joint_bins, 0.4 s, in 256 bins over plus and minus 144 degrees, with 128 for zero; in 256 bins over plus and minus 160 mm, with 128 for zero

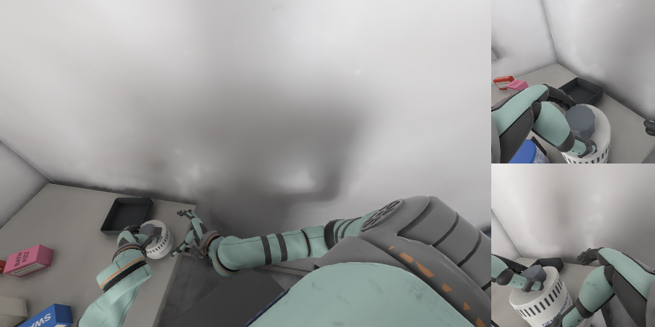R joints 12 28 -61 112 124 56 -50, 378 0 891, 42 80 -42, 88 -47 0, 81, tips 12 -22 97, 18 100 97, 3 101 98. L joints 12 19 -44 120 12 -99 131, 409 71 908, 35 -43 -83, -78 -62 0, 62, tips 13 -1 104, 18 -77 106, 4 -76 105. Torso joints 332. Base. Camera 81 -44 1461, 55 -38 -75, -54 -84 2

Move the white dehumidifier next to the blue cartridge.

128 125 128 121 125 124 133 255 128 128 128 128 128 128 128 128 128 131 125 130 126 136 117 120 198 128 128 128 128 128 128 127 127 129 128 128 128 128
